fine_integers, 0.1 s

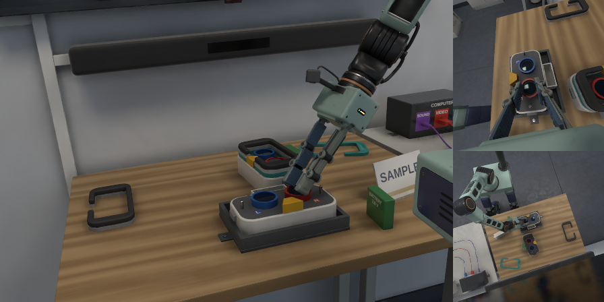R 369 209 87, -11 60 -79, 98 18 0, 32. Camera -322 452 409, 93 -15 -34, -18 -98 -7
36867,20866,8699,-16464,-19821,-5610,3171

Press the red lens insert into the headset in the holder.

36867,20866,7100,-16634,-19806,-5499,3157
